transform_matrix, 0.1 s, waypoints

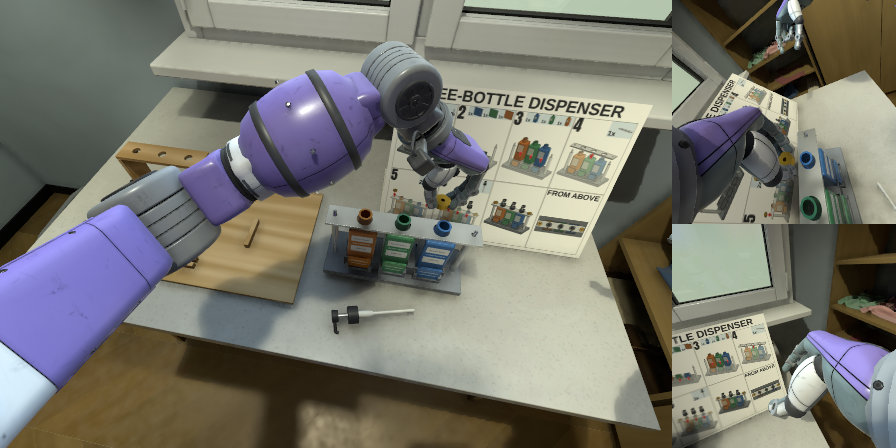R 408 -449 243, 45 45 -78, 71 -70 0, 31, tips 15 15 124, 15 78 125, 6 43 74, -10 40 66. L 473 -150 196, 0 1 -100, -26 97 1, 17, tips 16 -30 124, 24 -60 125, 7 -62 125, -11 -43 56. Base. Head 3 54. Camera 148 4 573, 58 3 -81, 5 -100 0
right matrix: 0.543 0.712 0.445 0.408 0.555 -0.702 0.447 -0.449 0.631 0.004 -0.776 0.243; gripper: 0.031; thumb: 0.015 0.015 0.124; index: 0.015 0.078 0.125; middle: 0.006 0.043 0.074; ring: -0.010 0.040 0.066
left matrix: -0.966 -0.260 -0.002 0.473 -0.260 0.966 0.008 -0.150 0.000 0.008 -1.000 0.196; gripper: 0.017; thumb: 0.016 -0.030 0.124; index: 0.024 -0.060 0.125; middle: 0.007 -0.062 0.125; ring: -0.011 -0.043 0.056
base: 0.000 0.000 0.000
head: 0.051 0.948

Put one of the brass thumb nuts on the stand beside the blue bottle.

right matrix: 0.542 0.714 0.442 0.408 0.556 -0.700 0.449 -0.449 0.630 0.003 -0.776 0.243; gripper: 0.030
left matrix: -0.985 -0.173 0.004 0.449 -0.173 0.985 0.001 -0.210 -0.004 0.000 -1.000 0.183; gripper: 0.002; thumb: 0.017 -0.047 0.118; index: 0.022 -0.052 0.122; middle: 0.006 -0.053 0.121
base: -0.001 0.000 0.000
head: 0.049 0.946
